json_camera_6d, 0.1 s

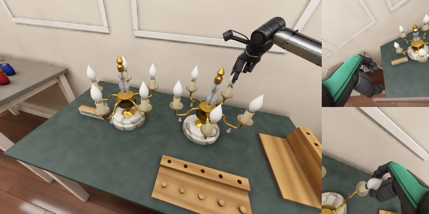R 327 -130 575, -7 77 63, 45 -54 71, 28, tips 15 26 124, 23 69 125, 6 69 125, -10 40 59, -21 39 54. L -433 -156 240, -4 76 65, 4 65 -76, 43, tips 15 -18 124, 24 -76 125, 6 -76 125, -10 -40 66, -21 -39 59. Base. Head -14 32. Camera 516, 4 -76 -65
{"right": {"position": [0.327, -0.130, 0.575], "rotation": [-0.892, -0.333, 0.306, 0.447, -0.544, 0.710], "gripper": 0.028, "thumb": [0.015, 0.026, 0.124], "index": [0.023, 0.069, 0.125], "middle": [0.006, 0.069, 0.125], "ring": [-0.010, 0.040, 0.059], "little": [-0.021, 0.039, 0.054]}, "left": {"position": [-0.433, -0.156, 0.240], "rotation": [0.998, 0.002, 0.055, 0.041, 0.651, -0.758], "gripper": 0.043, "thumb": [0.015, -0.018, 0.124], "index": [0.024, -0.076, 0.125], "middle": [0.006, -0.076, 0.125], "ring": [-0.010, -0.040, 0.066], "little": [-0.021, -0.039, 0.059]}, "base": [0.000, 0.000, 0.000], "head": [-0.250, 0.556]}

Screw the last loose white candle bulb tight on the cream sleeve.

{"right": {"position": [0.328, -0.130, 0.576], "rotation": [-0.623, -0.524, 0.581, 0.780, -0.359, 0.513], "gripper": 0.013, "thumb": [0.017, 0.039, 0.121], "index": [0.022, 0.063, 0.124], "middle": [0.006, 0.062, 0.123], "ring": [-0.010, 0.041, 0.058], "little": [-0.021, 0.040, 0.053]}, "left": {"position": [-0.433, -0.156, 0.241], "rotation": [0.998, 0.001, 0.055, 0.041, 0.650, -0.759], "gripper": 0.043, "thumb": [0.015, -0.018, 0.124], "index": [0.024, -0.075, 0.125], "middle": [0.006, -0.076, 0.125], "ring": [-0.010, -0.040, 0.066], "little": [-0.022, -0.039, 0.059]}, "base": [0.000, 0.000, 0.000], "head": [-0.250, 0.556]}
